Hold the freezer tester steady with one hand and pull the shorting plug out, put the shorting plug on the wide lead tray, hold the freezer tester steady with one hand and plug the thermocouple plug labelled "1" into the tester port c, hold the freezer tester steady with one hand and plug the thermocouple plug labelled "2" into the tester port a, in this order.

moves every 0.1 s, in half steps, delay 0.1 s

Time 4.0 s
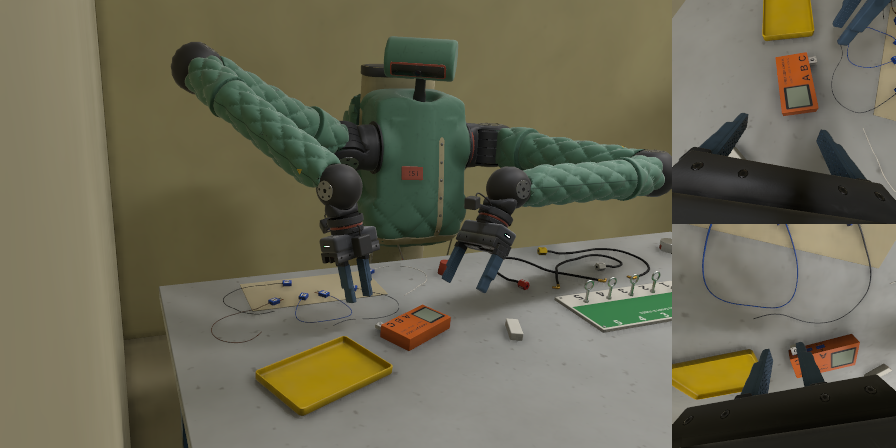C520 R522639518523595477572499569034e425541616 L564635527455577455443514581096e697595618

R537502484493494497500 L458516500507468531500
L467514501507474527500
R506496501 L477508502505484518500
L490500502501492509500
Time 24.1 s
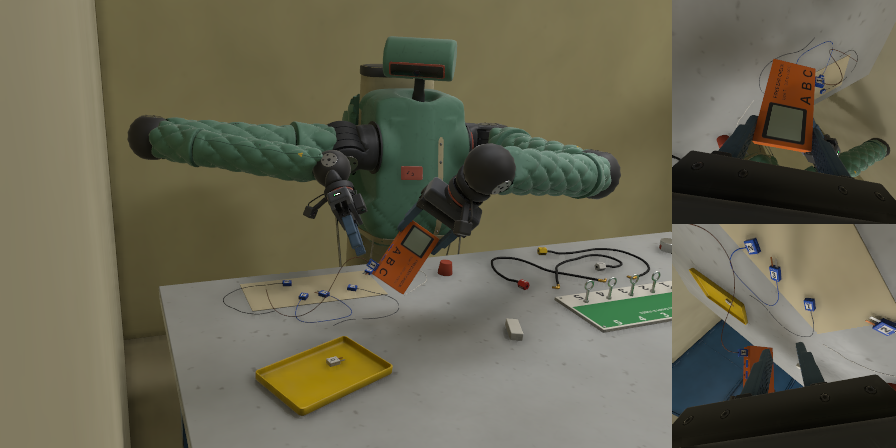C520 R519631562526568431544555571034e388586645 L546613532453583529419446523070e659590603

R513514530537556472500e532448451 L516524477429512510500
R513514530535558470500e540444453 L516536477427512507500
R513510530532558473500e536446458 L517546479429514503500
R513510530530562477500e542444451 L517558479428514502500
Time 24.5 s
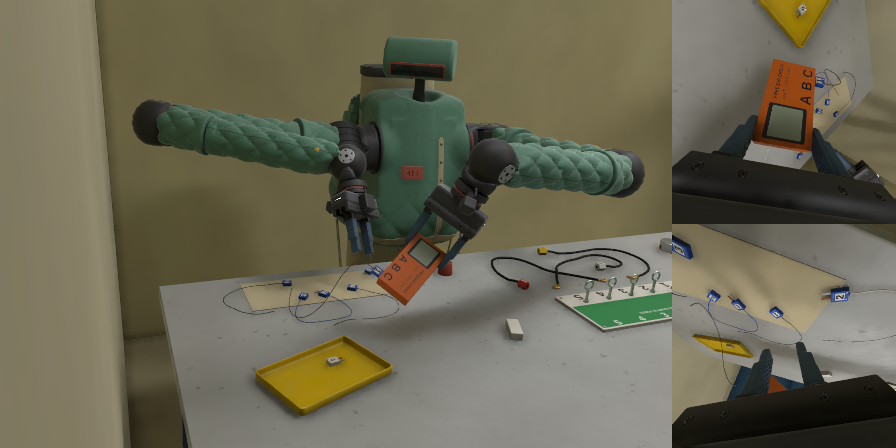C520 R522634567515579440577529557034e394575637 L548621527451587494424461551070e675592607

R513512530527564479500e543450450 L516564477430512500500
R513512530525566480500 L517572479432510497500
R513512532523568481500 L515578482438510495500
R513510532520568483500 L512576489453508496500
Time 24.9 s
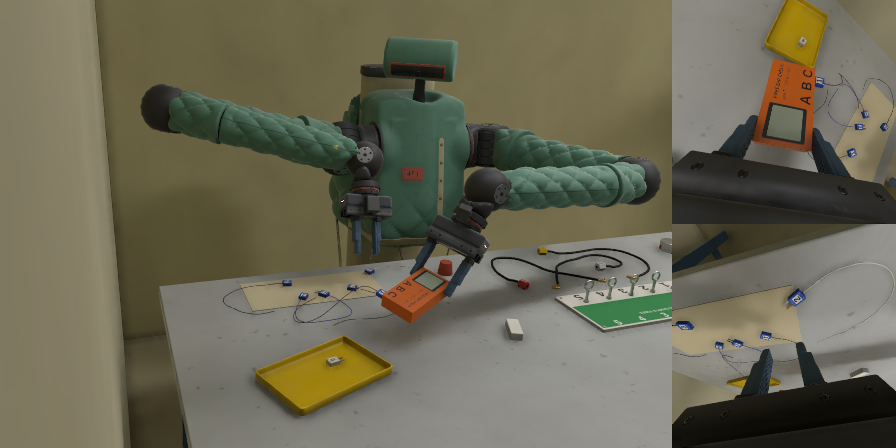C520 R524637574500588453599507512034e403564628 L552638522451574455429495570070e686598612

R513510532517568486500e550464453 L506572498477504499500
R512510531514570488500e552468452 L501558502493500500500
R512510531513572491500e552468452 L500538503
R512508528510566493500 L502520503
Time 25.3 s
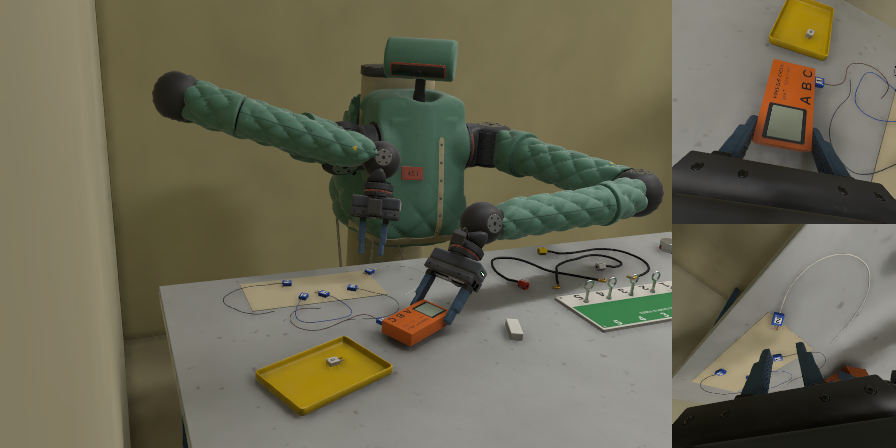C520 R527640579486593466593500463034e413556619 L552649521451572451429500571070e688605613

R512506524507554495500
R509504520503544498500
R507502520502540499500
R506502515502530499500e526496477
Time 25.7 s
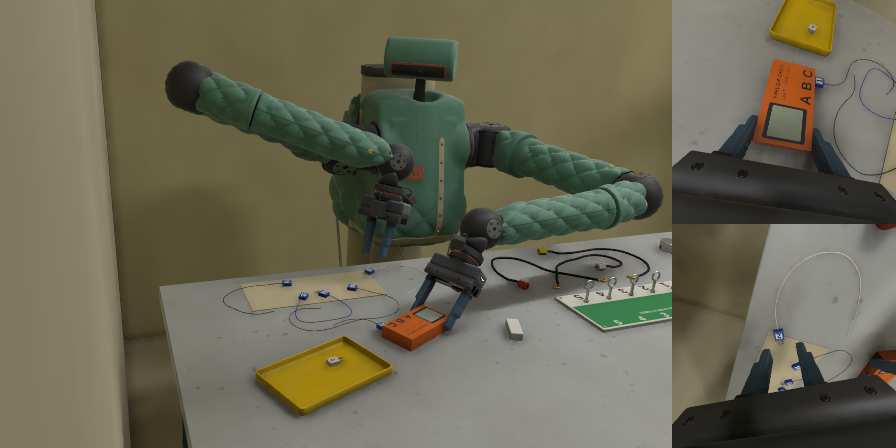C520 R528641583479594473578499437034e421551614 L552650521451572451429500571070e688606613

hold
R501498502501504502500
hold
R502496503500500500500
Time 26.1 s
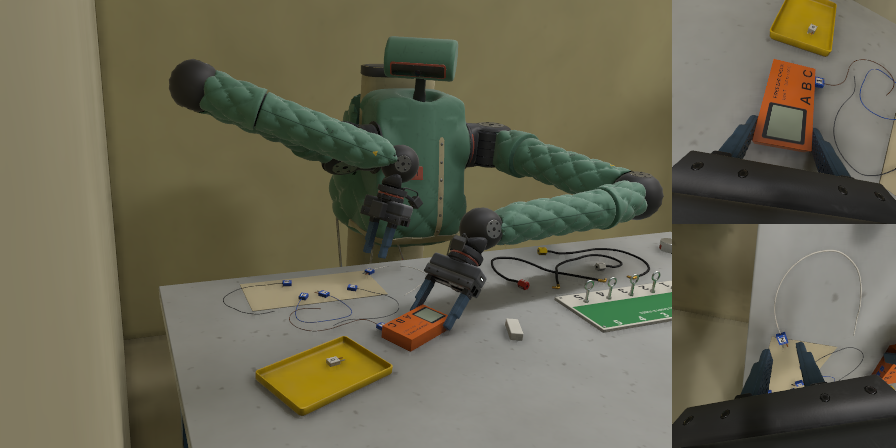C520 R529642584477594475574500432034e423550612 L552650521451572451429500571070e688606613

hold
hold
hold
R498508501500498500494
R497522500500496500500
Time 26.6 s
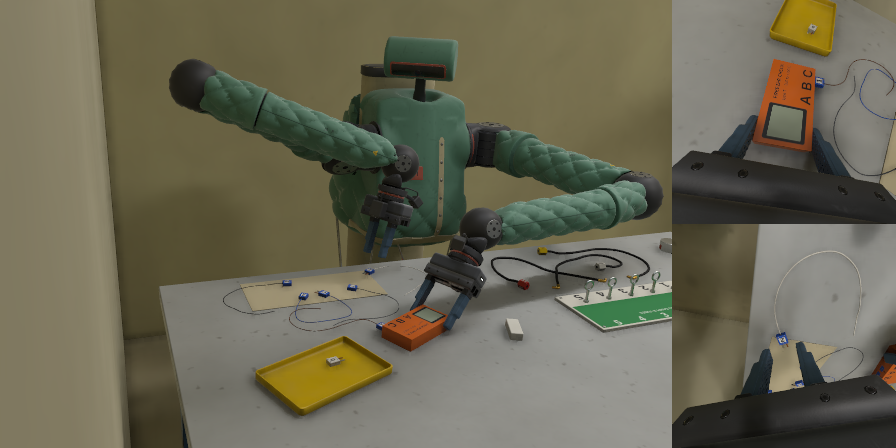C520 R528643584477594475574500433028e423551612 L552650521451572451429500571070e688606613

R496534501500494500500
R496538501498494501500
R496532501498494501500
R498520501e495522489
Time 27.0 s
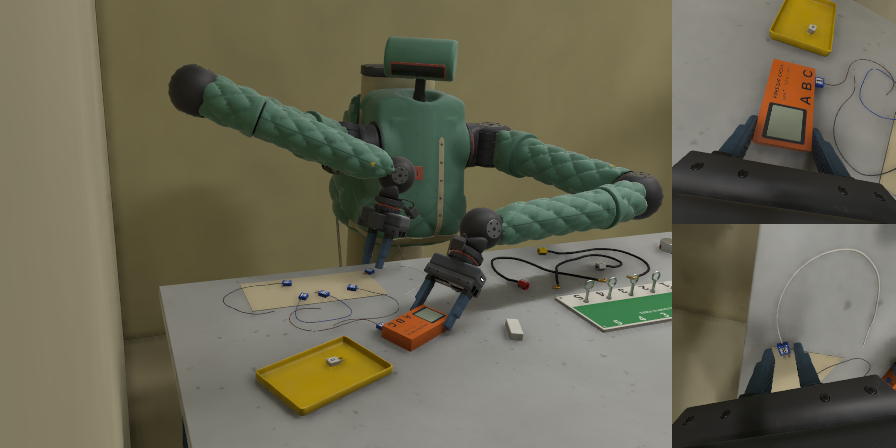C520 R527651583478594474577500436028e423553611 L552650521451572451429500571070e688606613

R500510503500498500500e497518492
hold
hold
R502496503500500500472
hold
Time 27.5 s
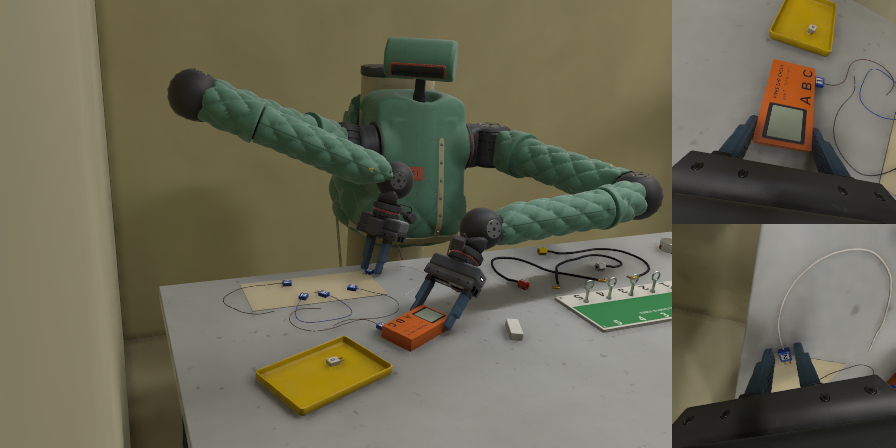C520 R527652583478594474577500437028e422555610 L552650521451572451429500571070e688606613

hold
hold
hold
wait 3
R501478502
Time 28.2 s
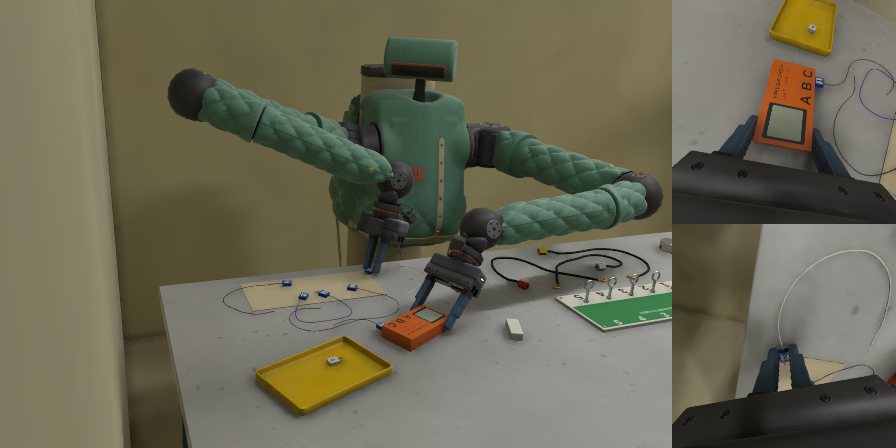C520 R527652583478594474577500437015e422555610 L552650521451572451429500571070e688606613

R501454502
R500418500500496500500e486480525
R500392493502490499500e482478534
R498396472504472499500e471492535
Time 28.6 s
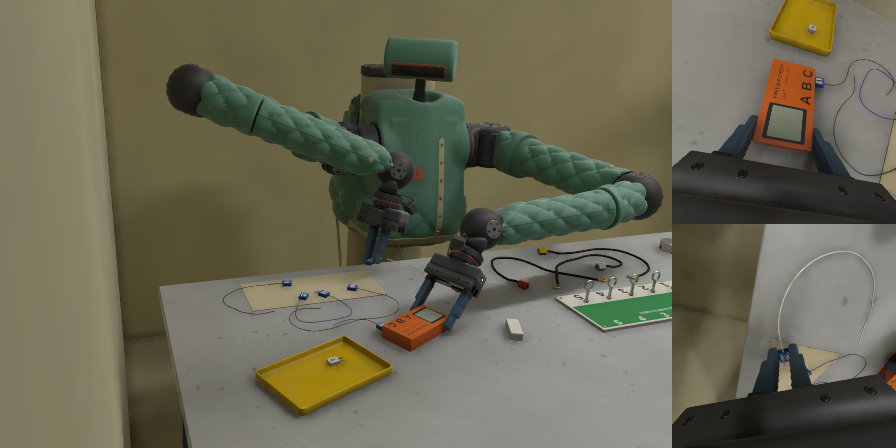C520 R527637582480594473580500439015e419551616 L552650521451572451429500571070e688606613

R497420451509452499500e468514527
R494460436510438498500e468532517
R494490426509432496500e469546507
R494510429505430497500e476548500
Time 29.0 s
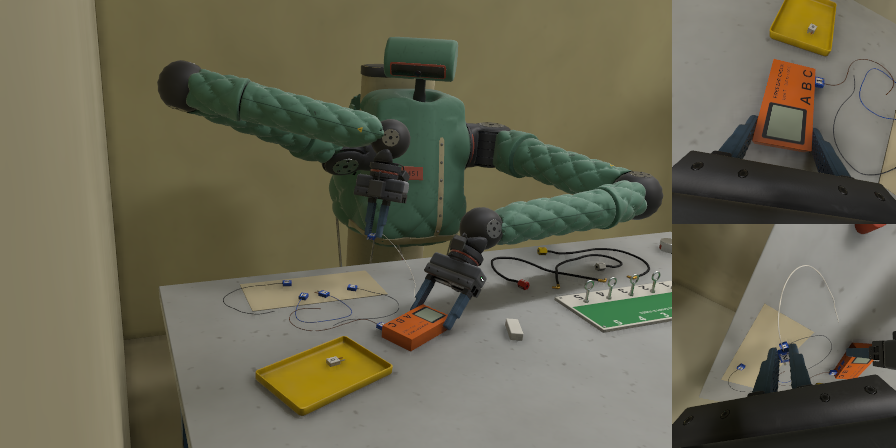C520 R526627570492596474597501476015e411556622 L552650521451572451429500571070e688606613

R494514429502428496500e482546498
R495512430499430496500e482544498
R496512427497428495500
R494510429494430495500
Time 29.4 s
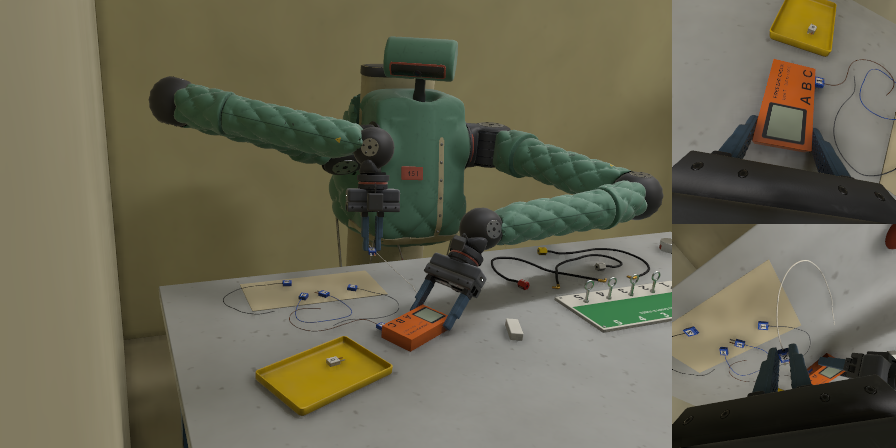C520 R525630554509597476596498527015e407565623 L552650521451572451429500571070e688606613

R497514429491430494500
R506526428489440495500e513504481
R516540428489450495500e530492467
R526548436492468499500e547474455
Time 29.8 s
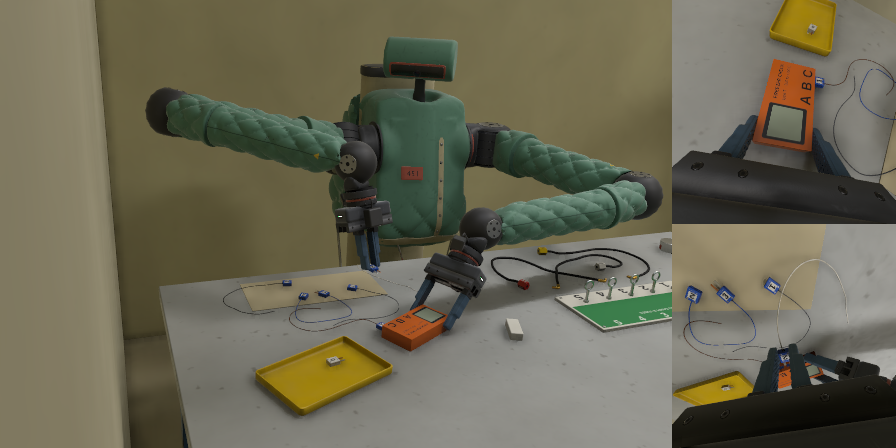C520 R525635540522595477578498562015e408566620 L552650521451572451429500571070e689606613

R531552447494484499500e553472451
R528542463e547484455
R518528480
R508512494
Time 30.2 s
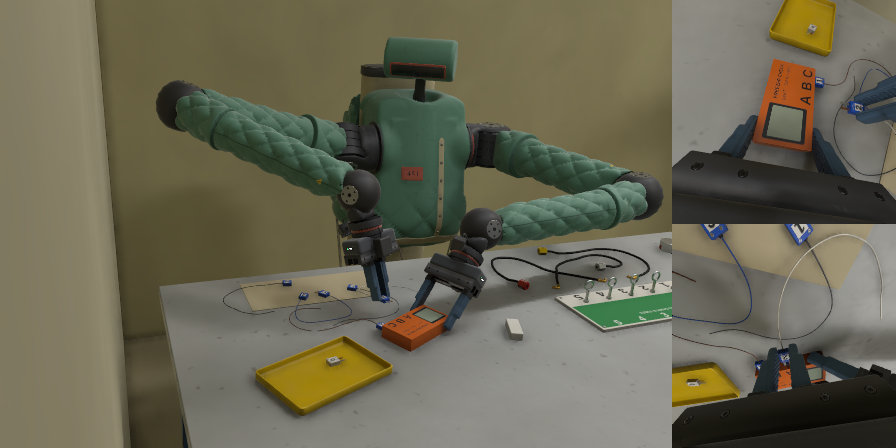C520 R530645530525594477571499571015e416563613 L552650521450571451429500571070e688606613

hold
R502496503
hold
hold
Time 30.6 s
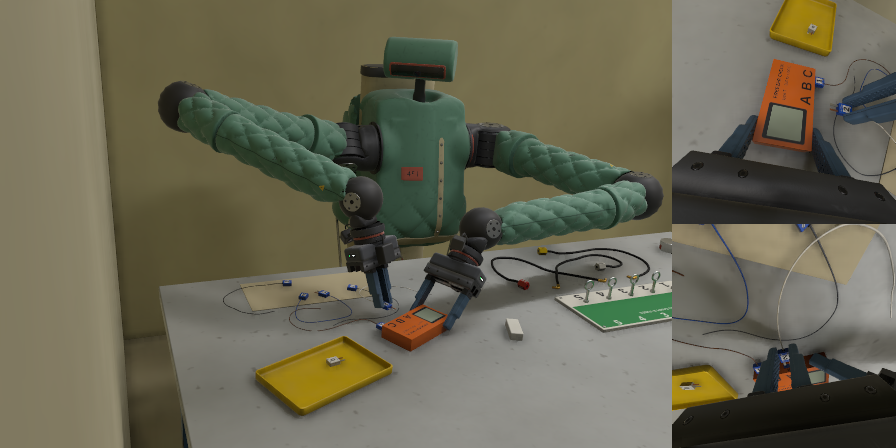C520 R530646529525594476571499571015e416562613 L552650521451572451429500571070e689606613

hold
R508502494500498503500
R512506486501496504500e535484470
R514508485e541476471
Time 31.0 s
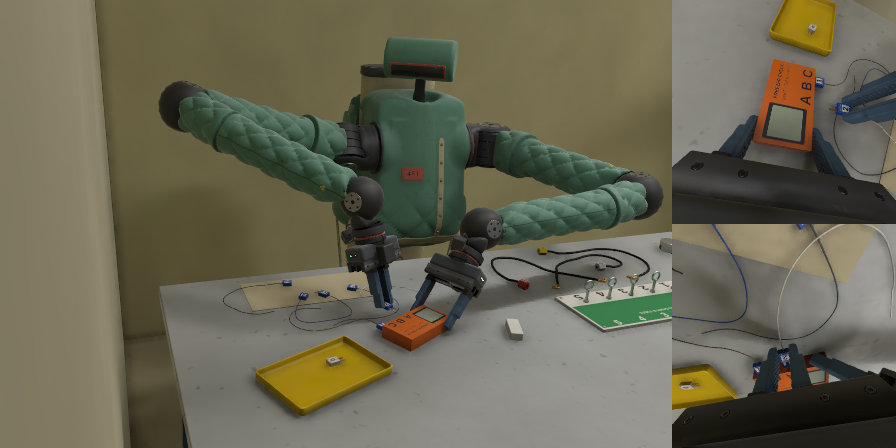C520 R532647528524594477570500572015e419561611 L552650521451572451429500571070e689606613

R514504488e536476478
R509504491
R505500494
R503500498
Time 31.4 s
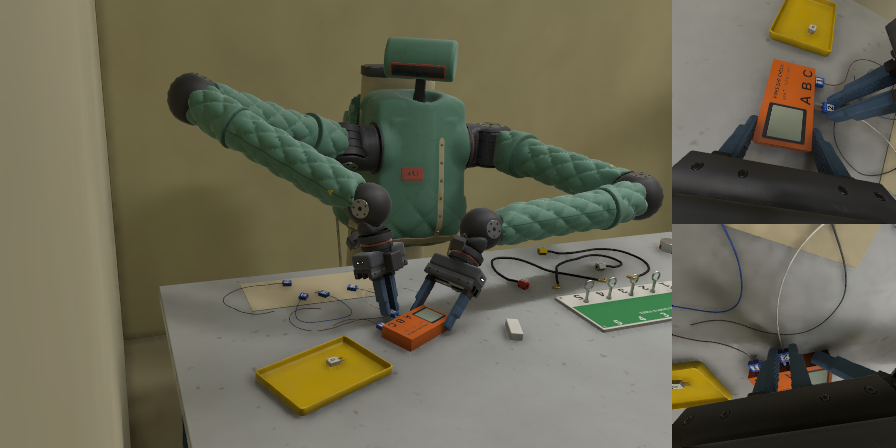C520 R534649525524595477569500572015e423557609 L552650521451572451429500571070e688606613

R504500499
hold
R504498499
R504498499
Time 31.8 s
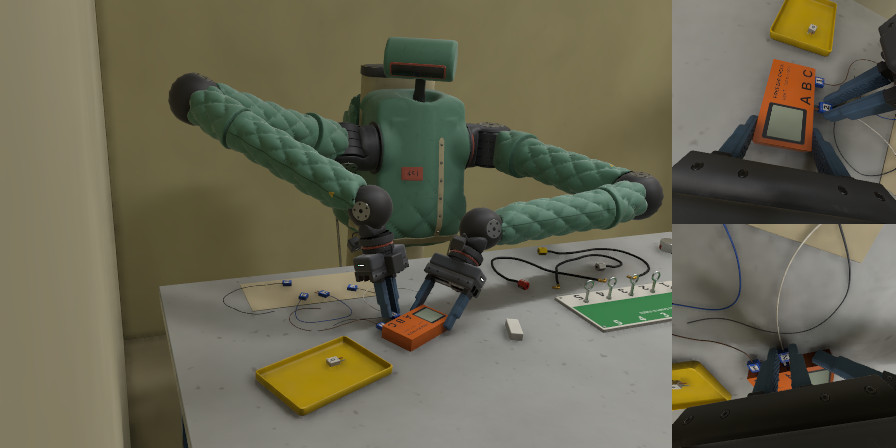C520 R534649525524595477569500572015e423557608 L552650521451572451429500571070e688606613

R504500499
R504498499
hold
R506496498
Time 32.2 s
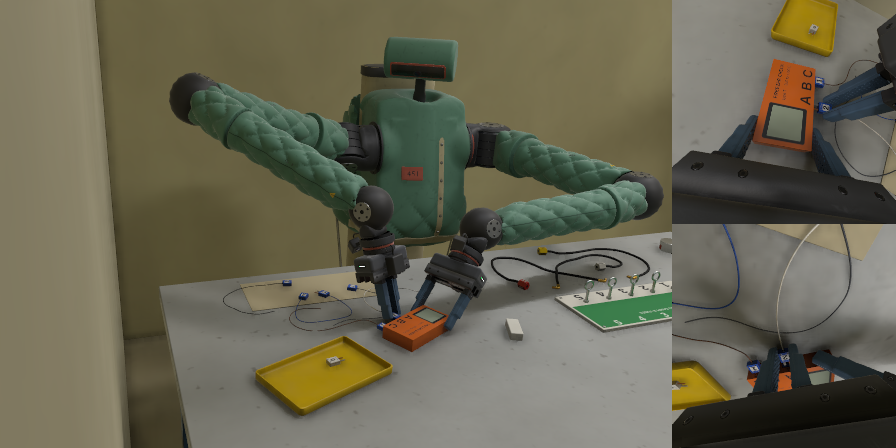C520 R534650524523595477570500572015e424557608 L552650521451572450429500570070e688606613

R508496497 L499496506501504502500
hold
hold
hold
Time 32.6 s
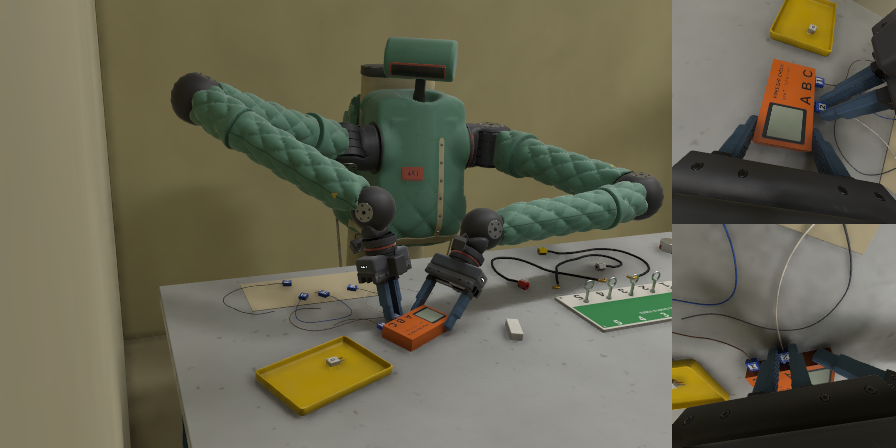C520 R535650524523595478569500572015e425557607 L553650521450572451429499571070e689606613

R505496497 L496496505
R508496494499500498500 L495496506501506502500
R511496492496500498500 L494496509
R511496492 L494496512501508502500
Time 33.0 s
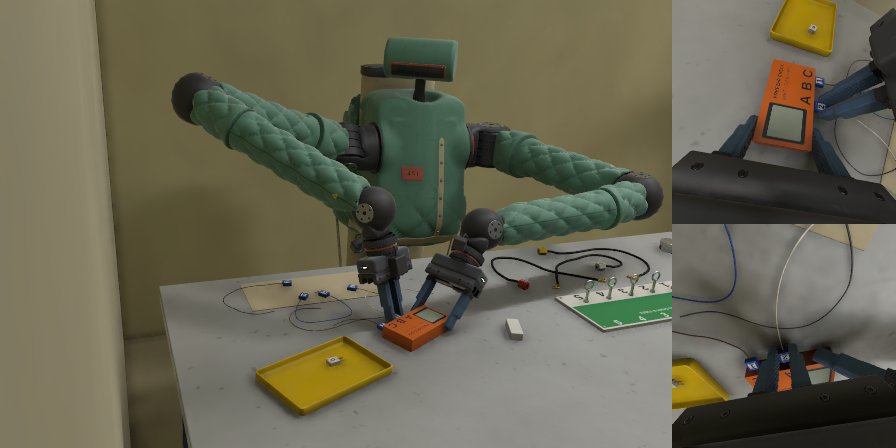C520 R536650523524594477569500572015e425557606 L553650521450571451429500571070e689606613

R511496495
L491498511
hold
L491496511
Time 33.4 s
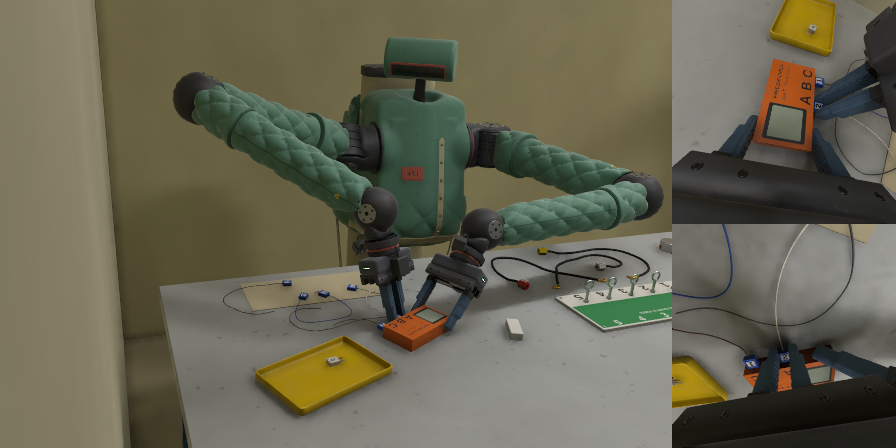C520 R536650522524594477570500572015e426556606 L553650521450571451430500571070e689606613

R504496499499498498500 L494496509503504500500
R503494500 L496496508501502502500e488500494
R501494502500500500500 L496498505500500500500e488500494
R501494504 L498496504500500500500
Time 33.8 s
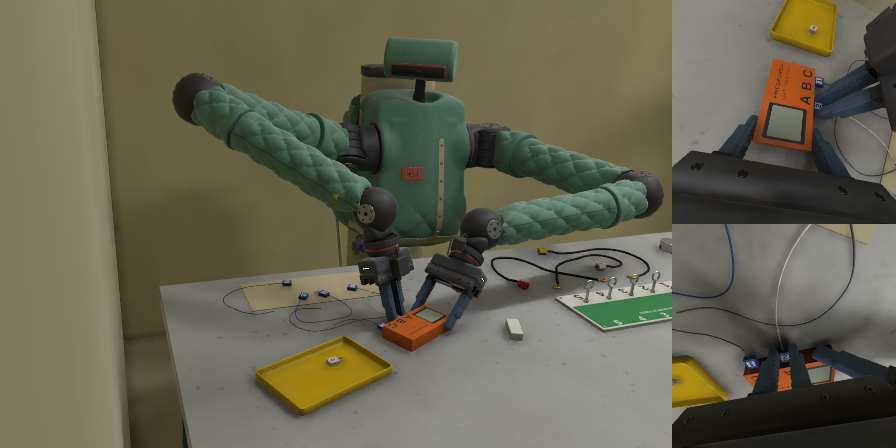C520 R536650522523595478569500572015e426557606 L552650521451572450429500570070e688605613

hold
hold
hold
R502496503500500500511 L501498502
hold
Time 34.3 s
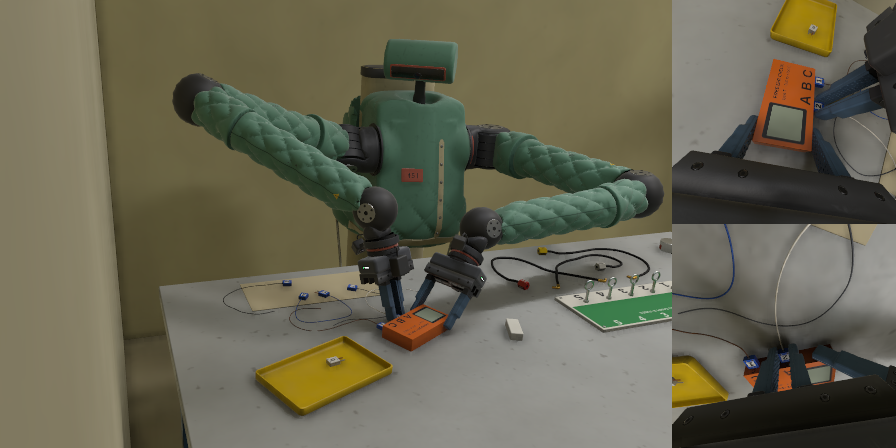C520 R536650523523595477570500572015e426557606 L552649521451572451429500570070e688605613

hold
hold
R500494503 L501498504500500500522
R497484507
R491468511 L502496503
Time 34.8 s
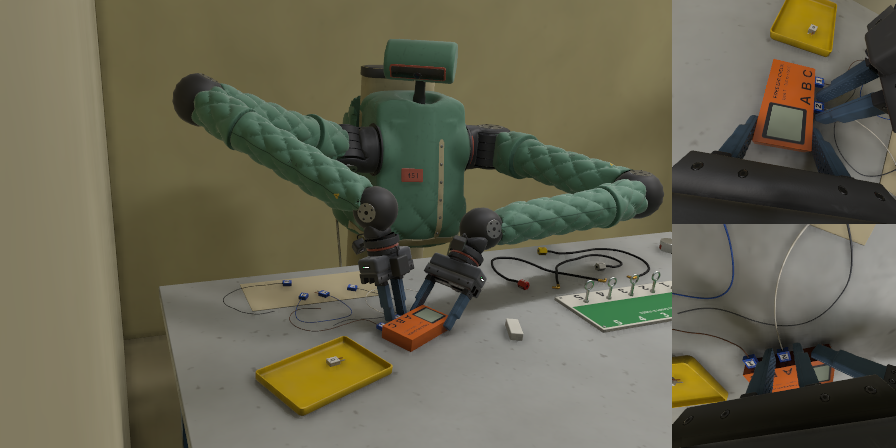C520 R536649523523595478569500572026e425557607 L552650521451572451429500571070e688605613

R480444524 L507486507
R470424533 L512470514
R465420537 L519448523
R468434535 L526430530
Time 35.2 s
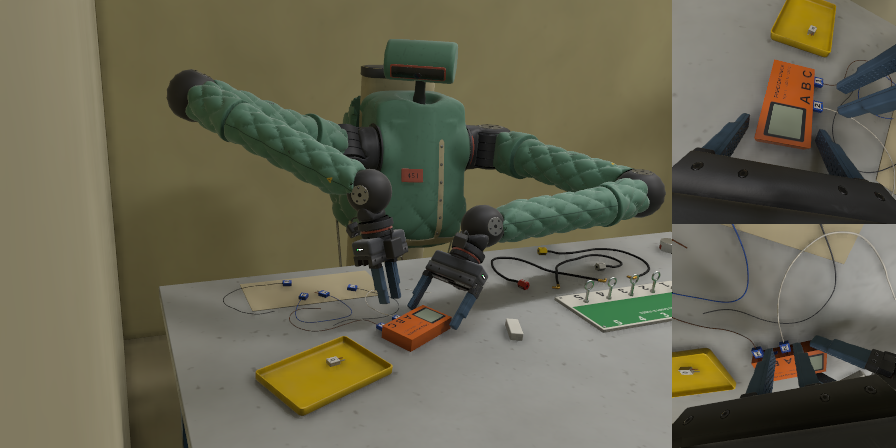C520 R531637528524594477570500572026e418555615 L554646523451572451429500571092e691602614

R477456526 L531428530
R485472518 L528438527e523468516
R494486509 L518456519e510478508
L512470511
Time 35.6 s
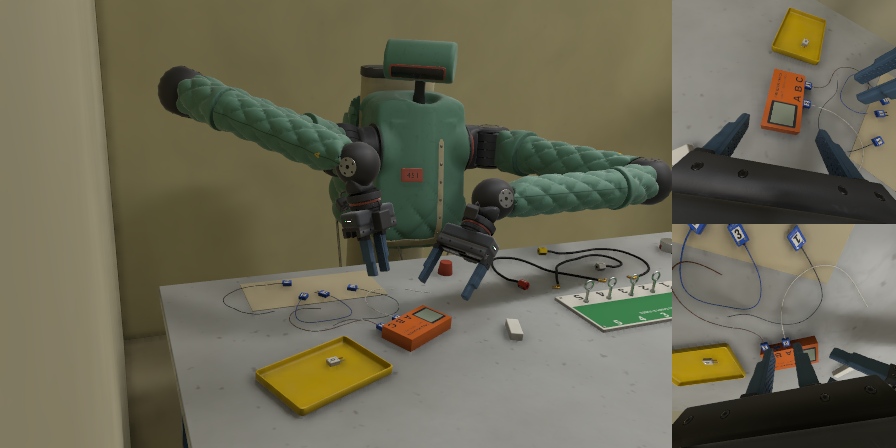C520 R526629532524594477569500572026e414555620 L560632529451572451429500570092e697595618

hold
L503494505
L501496504
hold
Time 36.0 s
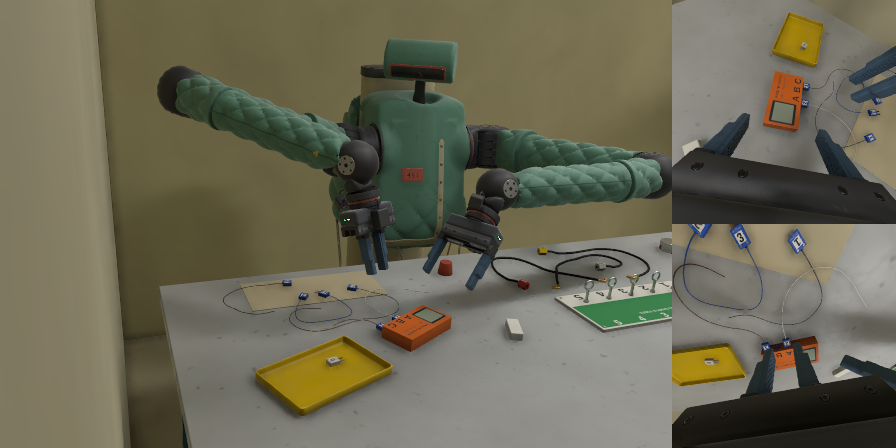C520 R526629532523595478569500572026e414555620 L560631529451572451429500571092e698594619

R500496503
hold
hold
hold
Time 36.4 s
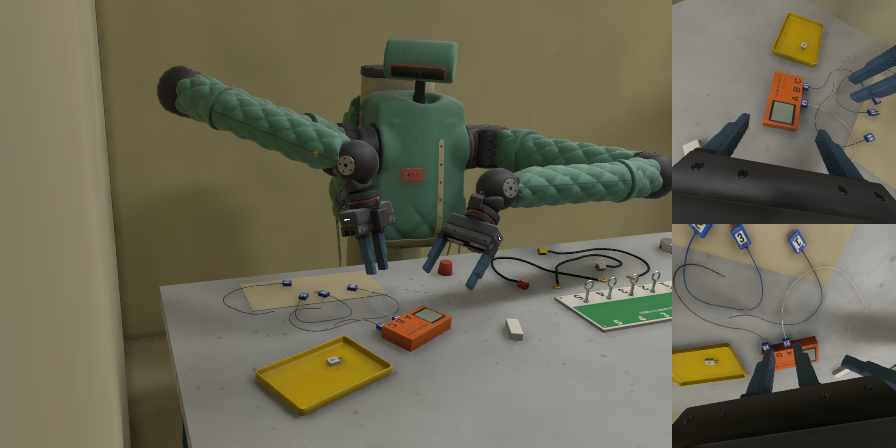C520 R526629532524595478569500572026e414555620 L560631529451572451429500571092e698594619

hold
hold
hold
hold
